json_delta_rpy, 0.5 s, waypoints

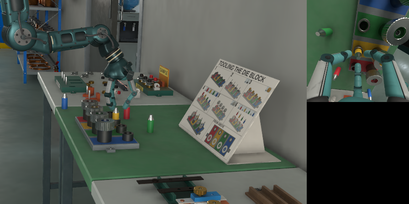R 440 34 891, 0 0 -100, -94 33 0, 36, tips 0 -27 153, 23 13 152, -23 13 153. Base. Camera 25 -1561 1296, 31 92 -23, 95 -31 6

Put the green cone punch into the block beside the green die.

{"arm": {"position": {"x": 52.4, "y": -17.0, "z": 16.7}, "rotation": {"roll": 0.1, "pitch": -0.1, "yaw": -12.9}, "thumb": {"thumb_x": 0.0, "thumb_y": 0.1, "thumb_z": -0.4}, "index": {"index_x": 0.1, "index_y": 0.0, "index_z": -0.1}, "middle": {"middle_x": -0.4, "middle_y": 0.3, "middle_z": -0.1}}, "base": {"forward": -0.1, "left": 0.0, "turn_left": 0.0}}
